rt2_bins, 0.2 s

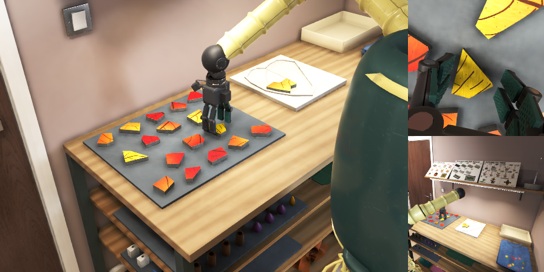R 688 -51 41, 0 0 -100, 11 -99 0, 70. Base. Camera -217 861 855, 60 -57 -56, -70 -71 -3

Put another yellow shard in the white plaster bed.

0 128 129 124 128 128 128 96 128 128 128
